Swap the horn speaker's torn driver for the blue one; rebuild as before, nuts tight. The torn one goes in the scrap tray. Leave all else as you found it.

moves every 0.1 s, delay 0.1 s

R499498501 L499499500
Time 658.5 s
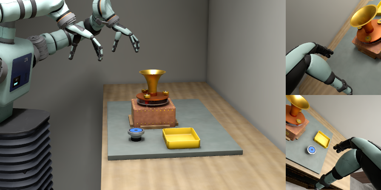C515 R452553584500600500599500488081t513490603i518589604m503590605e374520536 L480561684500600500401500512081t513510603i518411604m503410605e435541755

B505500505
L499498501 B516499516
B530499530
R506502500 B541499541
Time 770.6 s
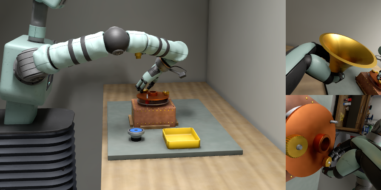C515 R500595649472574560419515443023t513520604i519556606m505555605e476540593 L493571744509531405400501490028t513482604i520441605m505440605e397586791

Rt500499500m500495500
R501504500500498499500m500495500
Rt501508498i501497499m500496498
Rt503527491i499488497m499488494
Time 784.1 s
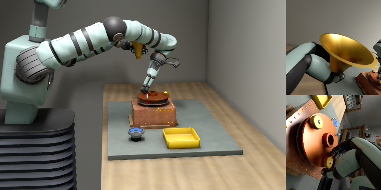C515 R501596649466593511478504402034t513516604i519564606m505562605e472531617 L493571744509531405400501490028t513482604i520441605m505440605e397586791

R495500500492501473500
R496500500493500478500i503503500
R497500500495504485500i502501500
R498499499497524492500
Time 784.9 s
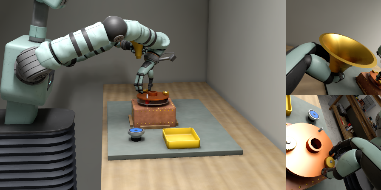C515 R501596650500600500417500445034t513516604i520563605m505562605e474534610 L493571744509531405400500490028t513482604i520441605m505440605e397586791

R499499498501555500500
R498499497500554500500
R498500498500554500500
R498499498501554500500
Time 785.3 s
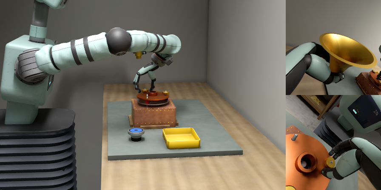C515 R501597649501600499403501525034t513516604i520562605m505562605e477543592 L493571744509531405400500490028t513482604i520441605m505440605e397586791

R498499499501555500500
R498499499501555500500e487506453
R498498499501555500500
R498498499501555500500
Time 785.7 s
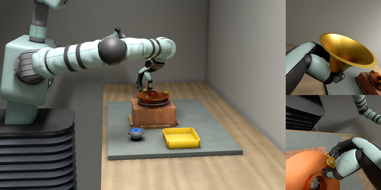C515 R501597649500600499454501589033t513517604i520562605m505562605e472546571 L493571744509531405400501490028t513482604i520441605m505440605e397586791

R498498499502552499500
R498498500502535499500
R498498500501518500500
R499499500500511500500
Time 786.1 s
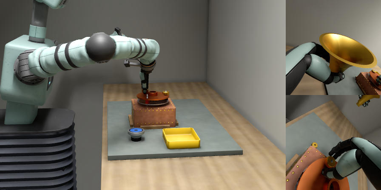C515 R500596649500600500507500600033t513516604i520562605m505562605e466541562 L493571744509531405400501490028t513482604i520441605m505440605e397586791

R499499499500509499500
R498499499500509500500e497491501
R498498499500509500500
R499498499500509500500
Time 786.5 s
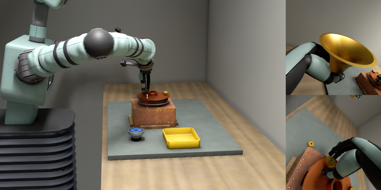C515 R500596649500600500522500598033t513516604i520562605m505562605e465538562 L493571744509531405400500490028t513482604i520441605m505440605e397586791

R499499499500509500500
R499499499500510500500
R494501505501507501500e497478511
R493501505501507501500m500499500e489445532
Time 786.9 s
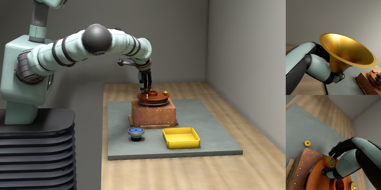C515 R500597650499600501534500594033t513516604i520562605m505562605e463532564 L493571744509531405400500490028t513482604i520441605m505440605e397586791

R501498496500508499500t500504500i500495500m500495500e485445533
R504497493499505498500
R502498496i500495500m500500499
R500499497500499500500t500503500i500495500m500503500
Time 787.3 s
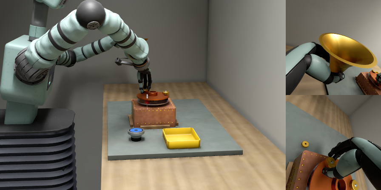C515 R500596649500600500541500591026t513520604i520557605m505558605e459518572 L493572744509531405400500490028t513482604i520441605m505440605e397586791

R499499498500485500500t500503500
R499499499500466500500t500503500i500500499
R500499498500453500500t500503500i500501499
R500499498500446500500t500504499i499496499m500497499
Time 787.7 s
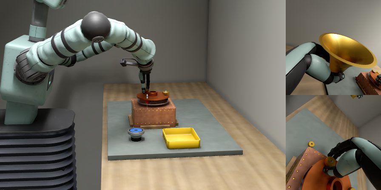C515 R501597649500600499498501600025t513523604i520558605m505561605e465531568 L493571744509531405400500490028t513482604i520441605m505440605e397586791

R499498500501443500500t501511497i499490498m500493498
R499498500501443500500t502517494i498487497m500490497
R499499500500443500500m500493498
R498498500500443499500t499516495i498488497m500494498
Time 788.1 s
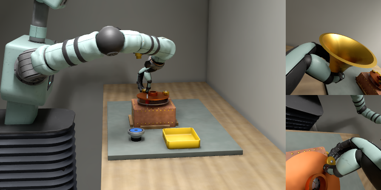C515 R501597649500600500422500563018t516526603i520555605m505557604e474539582 L493571744509531405400500490028t513482604i520441605m505440605e397586791

R498498500500442499500i499489497
R498498500499442499500
R498498500499443499500t497517494
R498498500499443499500
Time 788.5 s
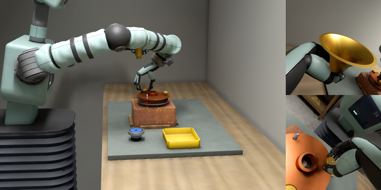C515 R501596649500600501402500481018t516525604i521554605m505556604e476537604 L493572744509531405400500490028t513482604i520441605m505440605e397586791

R497498500499442499500
R497498500499442499500
R497498499499442499500
R496498499499442499500
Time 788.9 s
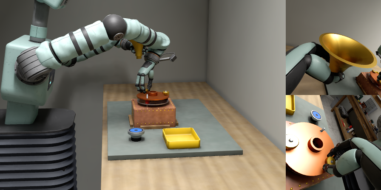C515 R501596649499600501451501413018t516525604i521554605m505556604e471528615 L493572744509531405400500490028t513482604i520441605m505440605e397586791

R496498499499442499500t496517494i498491497m500496499
R497498498500442499500
R497497498500442499500
R497498497500442499500
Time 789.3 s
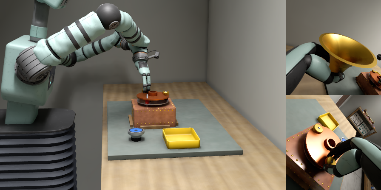C515 R501596650499600500535500406018t515525604i521554605m505557604e467519610 L493572744509531405400500490028t513482604i520441605m505440605e397586791

R497498497500442499500
R497498496501443499500
R498498496501443500500
R498498496500442500500
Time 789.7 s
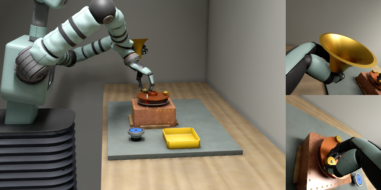C515 R500596650500600500594500467018t514525604i521554605m505557604e464515593 L493572744509531405400500490028t513482604i520441605m505440605e397586791

R498498496500442500500
R498498496501442500500
R499498496501453500500e493512462
R500498496501477499500t496516494m500494498
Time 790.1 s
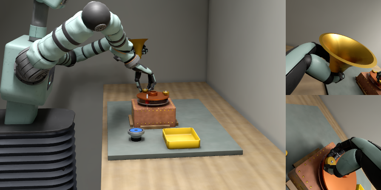C515 R500596650500600499589501546018t514525604i521554605m505557605e461520573 L493571744509531405400500490028t513482604i520441605m505440605e397586791

R500498497501494499500
R500498497501499500500
R500498497
hold
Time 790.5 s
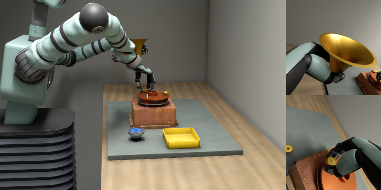C515 R500596650500600500586500550018t513525604i521554605m506557605e461520572 L493572744509531405400500490028t513482604i520441605m505440605e397586791

Rt498509497i499495499m500497499
R500498496501499500500t500501500i500499500m500499500
R500499496501510500500t500499500i500501500m500501500
R499499497500534500500t499499500i500501500m500502500
R498499498500551500500t499499500i499501500m500503500
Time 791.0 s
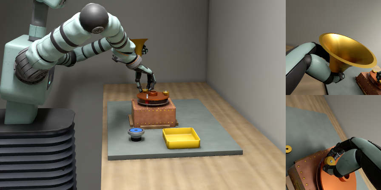C515 R500596649500600500592500538022t514523604i522557606m506558605e462519576 L493571744509531405400500490028t513482604i520441605m505440605e397586791

R499498500500557500500t499498500i499501500m500503500e507486553
R499498500500557500500t500497500i499502499
R498498500500557499500m500499500
R499498499499557500500m500499500
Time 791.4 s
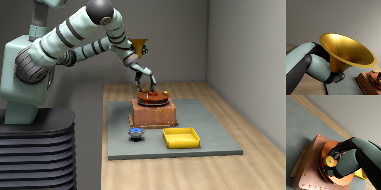C515 R500596649500600501590501456026t513520604i521558605m506560605e464515598 L493572744509531405400500490028t513482604i520441605m505440605e397586791

R499499497499557500500
R499500497500557500500
R499499498500556500500i500501500m500501500
R499499499500556500500
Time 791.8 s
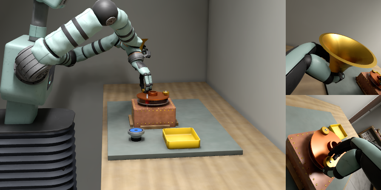C515 R500596649500600501523501403027t513520604i520559605m506560605e467520613 L493572744509531405400500490028t513482604i520441605m505440605e397586791

R499499499500556500500
R499499498500556500500
R499499498500556500500t500499500m500501500
R499499498501556500500
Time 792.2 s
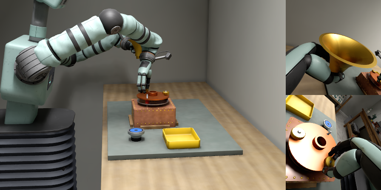C515 R500596649500600500440500420028t513519604i521560605m506560605e472529615 L493572744509531405400500490028t513482604i520441605m505440605e397586791

R499499498501556500500
R499499497500556500500t500499501i500501501
R499499497500556500500
R499499498501556500500t500499500
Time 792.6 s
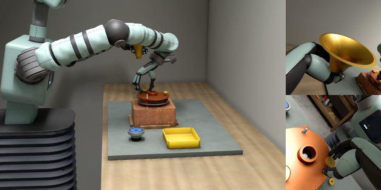C515 R501596649500600500400500494030t513518604i521561605m506561605e476537599 L493571744509531405400500490028t513482604i520441605m505440605e397586791

R498499498501557500500m499500501
R498498498501557499500
R498498499501557499500
R498498499501557499500
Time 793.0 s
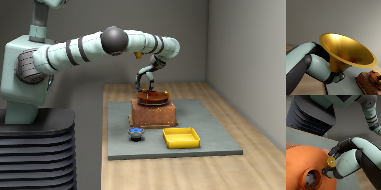C515 R501596649500600499431501572031t513518604i521561606m505561606e472539577 L493571744509531405400500490028t513482604i520441605m505440605e397586791

R498498499501557499500
R498498500502554499500e478474479
R498497501502549499500
R498498500501544499500t500502500i499496499e479450515
